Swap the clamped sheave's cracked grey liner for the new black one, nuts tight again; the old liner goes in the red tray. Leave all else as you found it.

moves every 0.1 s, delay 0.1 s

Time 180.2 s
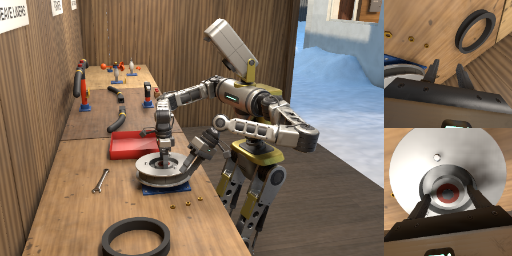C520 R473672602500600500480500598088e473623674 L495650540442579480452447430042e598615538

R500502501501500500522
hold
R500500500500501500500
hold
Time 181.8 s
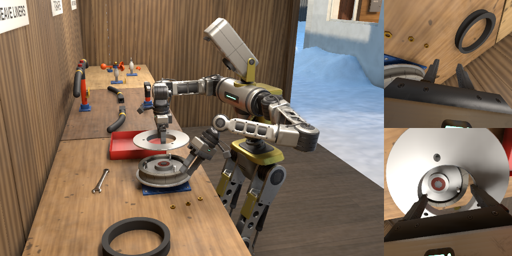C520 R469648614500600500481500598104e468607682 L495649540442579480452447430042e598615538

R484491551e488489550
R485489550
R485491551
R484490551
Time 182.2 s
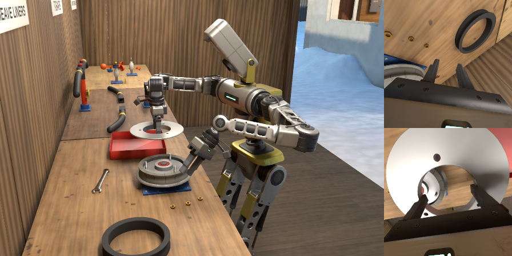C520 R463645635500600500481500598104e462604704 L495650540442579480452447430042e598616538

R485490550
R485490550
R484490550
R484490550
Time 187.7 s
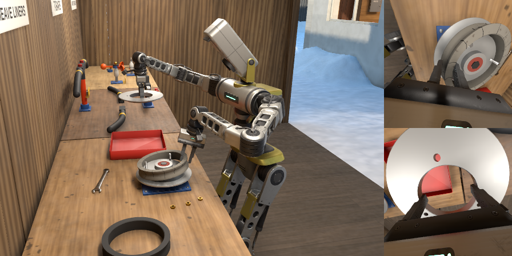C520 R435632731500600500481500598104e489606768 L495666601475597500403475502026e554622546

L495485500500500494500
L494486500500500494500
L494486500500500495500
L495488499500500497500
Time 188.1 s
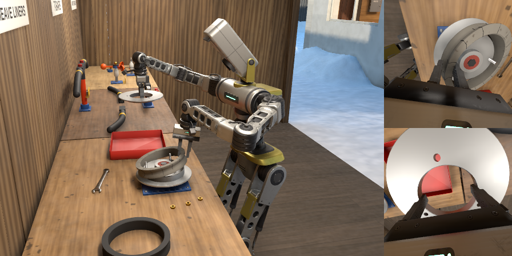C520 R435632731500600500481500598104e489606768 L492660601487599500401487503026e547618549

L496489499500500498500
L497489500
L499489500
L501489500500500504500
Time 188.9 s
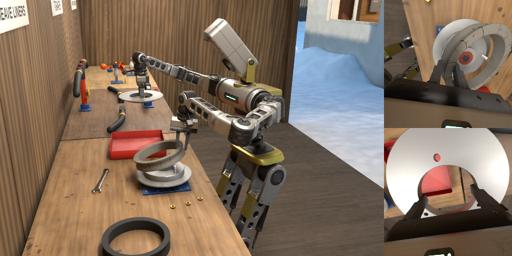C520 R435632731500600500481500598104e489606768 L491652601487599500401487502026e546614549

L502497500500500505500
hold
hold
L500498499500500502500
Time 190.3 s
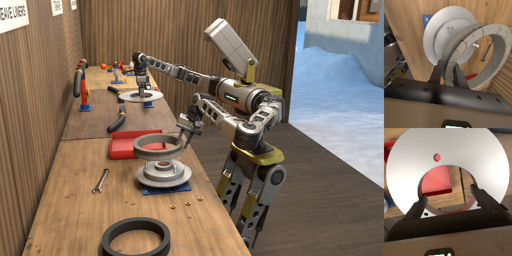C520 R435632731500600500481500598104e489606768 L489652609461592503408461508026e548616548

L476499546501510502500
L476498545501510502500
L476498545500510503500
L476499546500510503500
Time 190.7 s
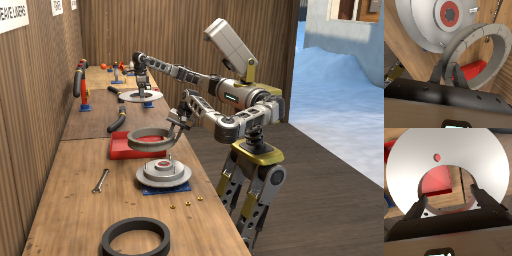C520 R435632731500600500481500598104e489606768 L479652630463592509410462523026e532616562

L476499546501510502500
L476499546501510502500
L476498545501510502500
L476498545501510503500
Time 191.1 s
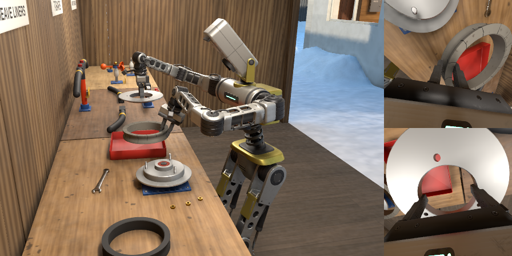C520 R435632731500600500481500598104e489606768 L469653650465592514415462536026e520615579

L475498545501510503500
L476500546501510502500
L477503544501510502500
L481514535501508503500
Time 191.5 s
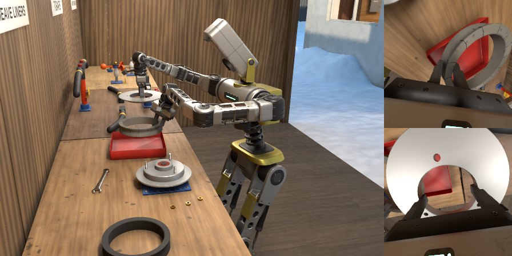C520 R435632731500600500481500598104e489606768 L458653670467592519422462549026e513613598

L487524523501505503500
L493525511
L498518503
L500510500
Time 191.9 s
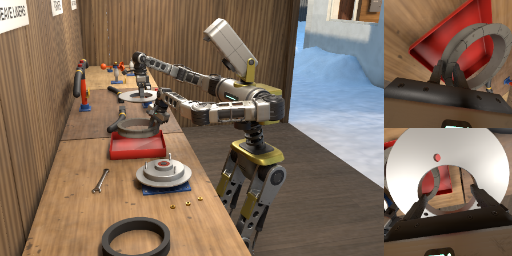C520 R435632731500600500481500598104e489606768 L453663682468592522427461556026e513617611

L500504499
hold
hold
L501497500502500501500
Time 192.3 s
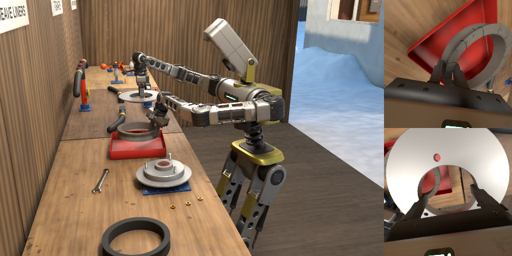C520 R435632731500600500481500598104e489606768 L452666682468592522427461556026e513619611

hold
L500499500
L500508500501501501500
L500518500
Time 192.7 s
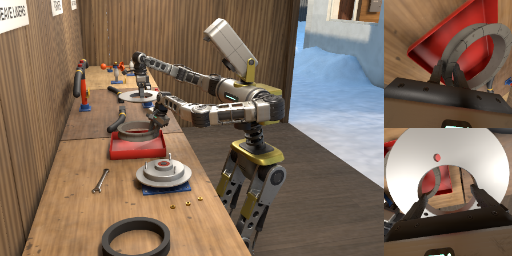C520 R435632731500600500481500598104e489606768 L452666682468592523426461555026e513619611

L500526500502501501500
L501529500
L501526499501500501500
L500520500
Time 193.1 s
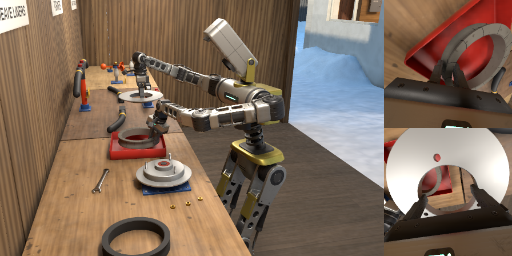C520 R435632731500600500481500598104e489606768 L452677682470592524427461556026e514625611

L500513501
L501509501
L500503500
hold
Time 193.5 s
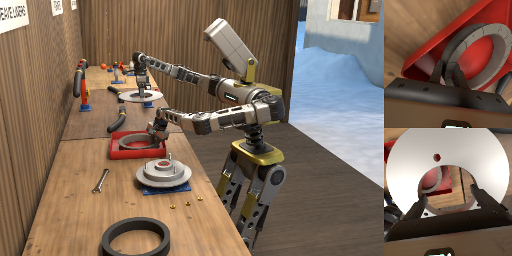C520 R435632731500600500481500598104e489606768 L452685682470592523427462556026e514628613

hold
L500500500500500500515
hold
hold
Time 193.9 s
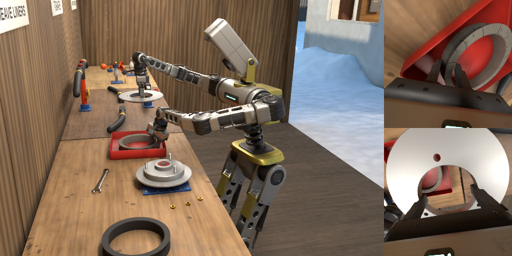C520 R435632731500600500481500598104e489606768 L452685682470593523427462557041e514628613

hold
L503494498
L506482496
L508468494e498490486
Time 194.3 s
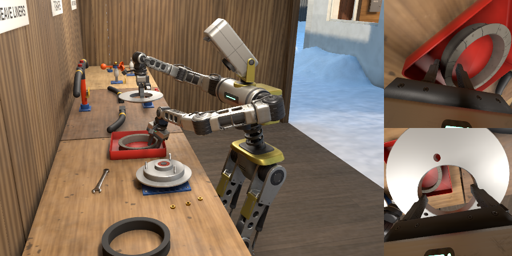C520 R435632731500600500481500598104e489606768 L453683681470592523427462556041e514628612

L507456494e497482487
L506451492500499500500e497476487
L505451487500497500500e498476486
L505462475500494500500
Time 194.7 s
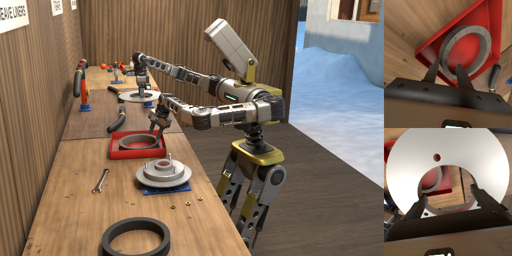C520 R435632731500600500481500598104e489607768 L456664678469592523426461555041e513620606

L506479459500490500500
L508493449500487500500
L509499446500487500500
L509500446500487501500
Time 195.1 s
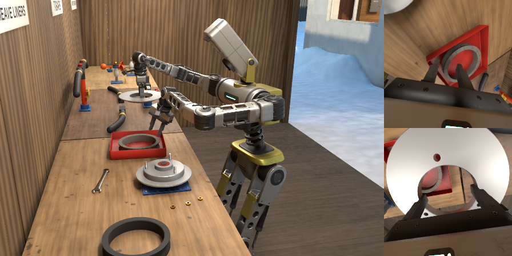C520 R435632731500600500481500598104e489606768 L458656660465592518419461543041e515615592

L509500446500487501500
L509500446500486500500
L509500446500486500500
L509501446500487500500
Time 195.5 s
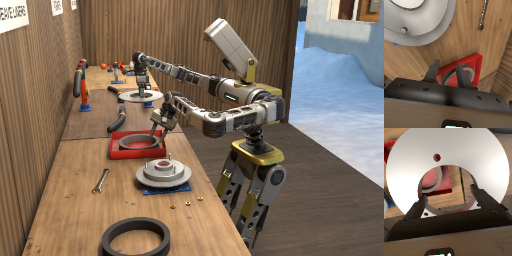C520 R435632731500600500481500598104e489606768 L461656636461592511412460525041e523616574

L509501446500487500500
L509500446499487500500
L510499446499487500500
L510499446500486501500
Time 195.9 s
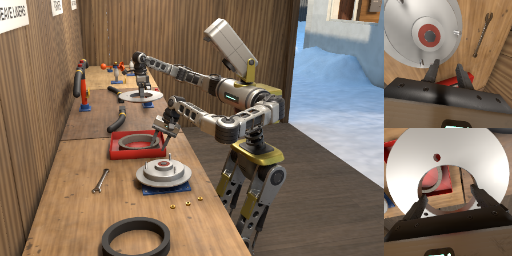C520 R435632731500600500481500598104e489606768 L465656612460591503409460508041e534616559

L510500445500486501500
L509500446500487500500
L509500446500487500500
L510500446500486500500
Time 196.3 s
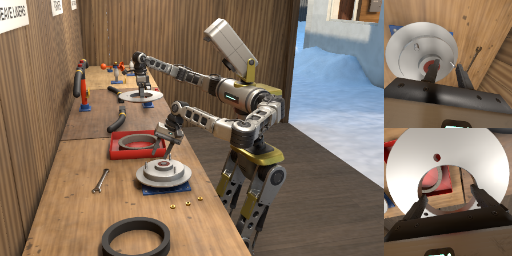C520 R435632731500600500481500598104e489606768 L468656588459591495410459489041e546616549

L510500445499486501500
L510500446499487501500
L510500446500487501500
L510500446500487500500
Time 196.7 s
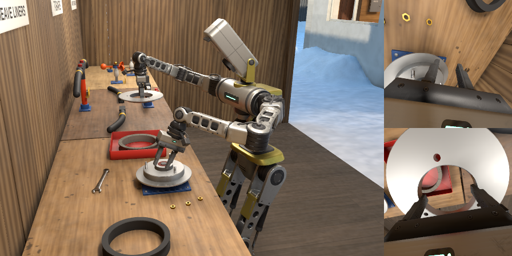C520 R435632731500600500481500598104e489606768 L472656565460591486414458471041e558616543

L510500446500487500500
L510499446500486501500
L510499446499486501500
L510500446499487501500
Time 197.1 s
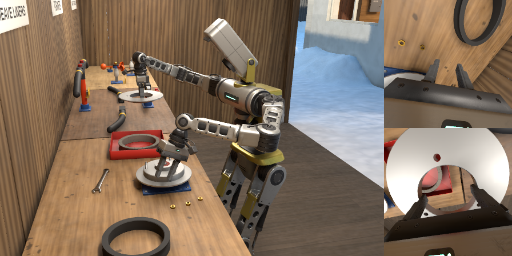C520 R435632731500600500481500598104e489606768 L476656541463590478422457454041e566616540

L511502446500487501500
L510511453500488500500
L507524465499491500500
L504530478499495500500
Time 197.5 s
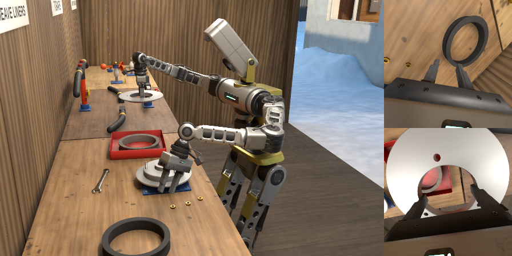C520 R435632731500600500481500598104e489606768 L479660519468590472432457440041e569616539

L502526490
L501517498500499501500
L500508501
L501502501
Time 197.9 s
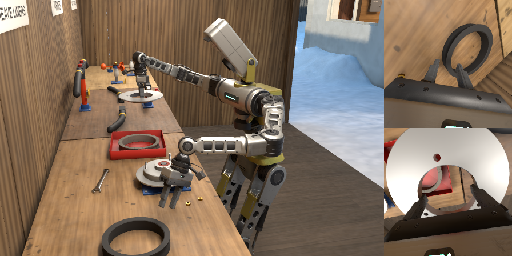C520 R435632731500600500481500598104e489606768 L480669515468590470435456438041e569620540

hold
hold
L500500499
hold
L500500500
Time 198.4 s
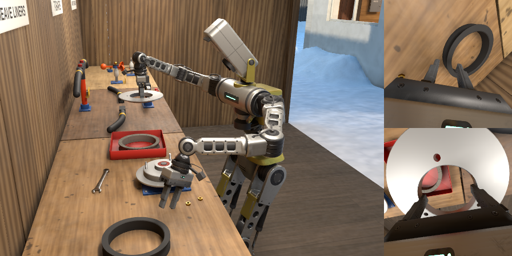C520 R435632731500600500481500598104e489606768 L480670515468590470435456438041e570620540

L499504498
L496513495
L494521491
L493526489
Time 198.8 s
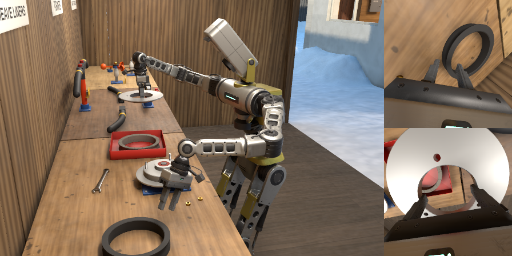C520 R435632731500600500481500598104e489606768 L479672514468590470435456438041e568621540

L492525489
L493521492
L495515494
L497512495
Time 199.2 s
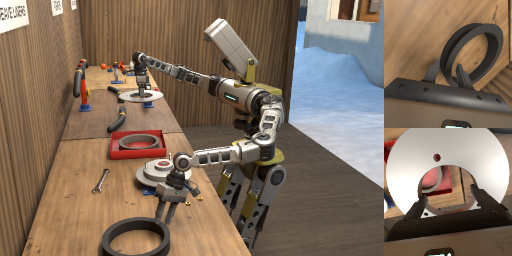C520 R435632731500600500481500598104e489606768 L476683510468590470435457438041e563625542

L498508497
L499503499
hold
L501499500500500500460
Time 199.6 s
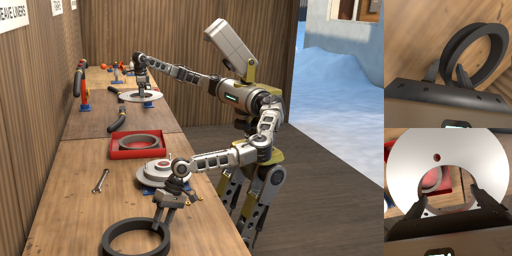C520 R435632731500600500481500598104e489606768 L474686509468590470435456438041e561627543

hold
hold
hold
L500499499499500501500
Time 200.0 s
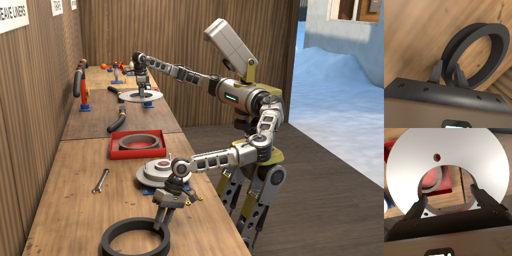C520 R435632731500600500481500598104e489606768 L475686509469590471434457438027e561627543

hold
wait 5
L500487499
L500474499
L499458499
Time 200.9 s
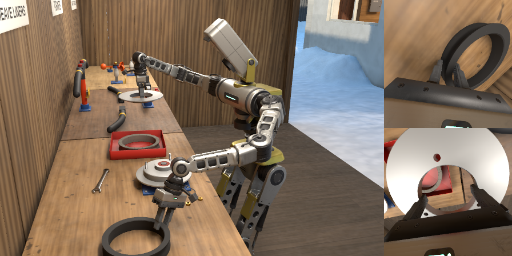C520 R435632731500600500481500598104e489606768 L475685509470591471434458438027e561626543

L501450501
L502445505498501502500
L503448511499503502500
L505457524499506501500
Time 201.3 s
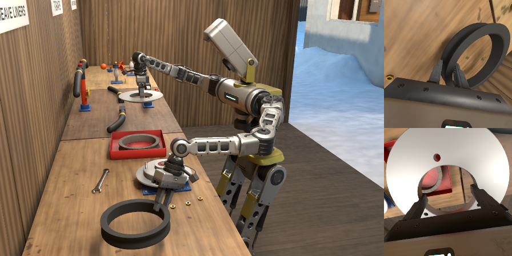C520 R435632731500600500481500598104e489606768 L475666510469591471434458438027e563619541

L508468536499509501500
L509480545498511502500
L511493550499512502500
L511499553499513501500
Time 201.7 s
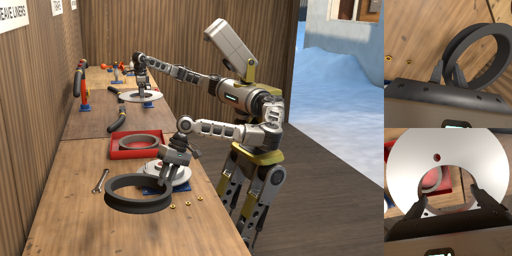C520 R435632731500600500481500598104e489606768 L478652524466590475427457447025e568614539

L511501553499513501500
L511501553500513501500
L512501553500513501500
L512501554500513502500
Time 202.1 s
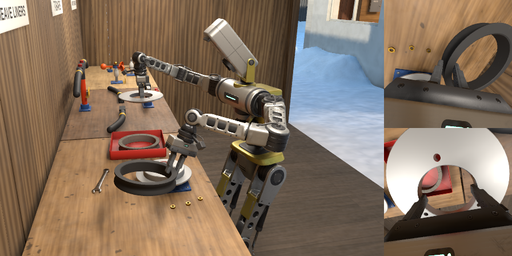C520 R435632731500600500481500598104e489606768 L484652547462591481418458462025e573615538

L511501554500512502500e499499500
L511501553500512501500e494500501
L511501554500513501500e491501501
L512501554500513502500e487501503
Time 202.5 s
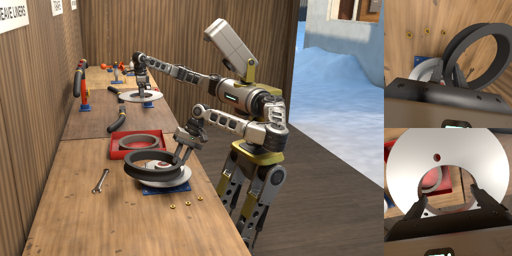C520 R435632731500600500481500598104e489606768 L489653570460591489412458478025e572615539

L512500552500513502500e483502505
L511499549500512502500e481502505
L510501544500511502500e481502506
L507505531500508502500e486504505
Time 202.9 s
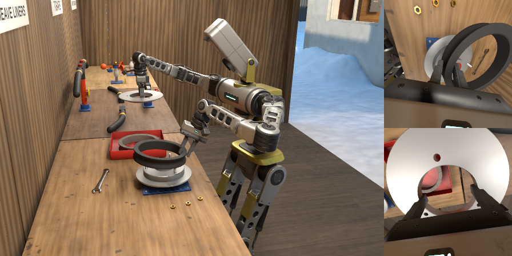C520 R435632731500600500481500598104e489607768 L494654592458591497409458496025e564616541

L504509516500504502500e494507503
L502508505e499505501
L500503501
hold
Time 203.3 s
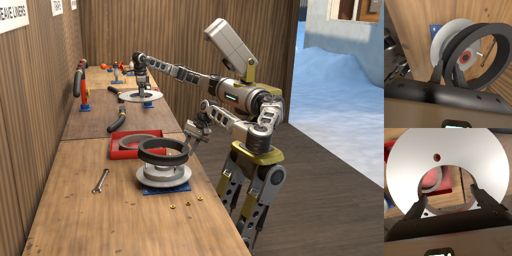C520 R435632731500600500481500598104e489606768 L496657601458591500409458503025e560618542

hold
hold
L501501500501500501500
L501504500501500500500
L501506499500500498500
